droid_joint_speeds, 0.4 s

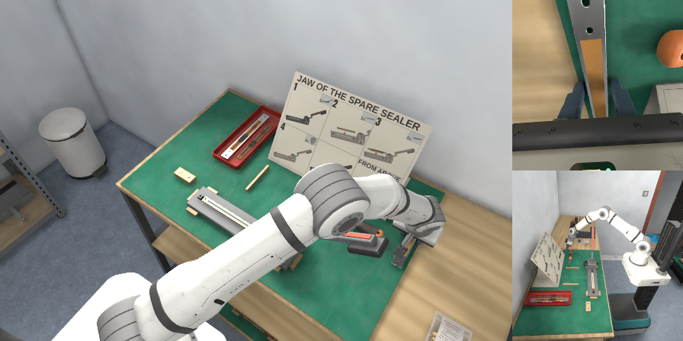R joints 32 59 77 20 28 -45, 686 -345 26, 34 -3 -94, 5 100 -1, 37. Torso joints 532. Base. Camera 31 -288 978, 51 36 -78, 55 -84 -3

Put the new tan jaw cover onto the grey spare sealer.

[0.00, -0.01, 0.00, -0.01, 0.01, 0.01, 0.80, 0.000, 0.000, 0.000, 0.000]
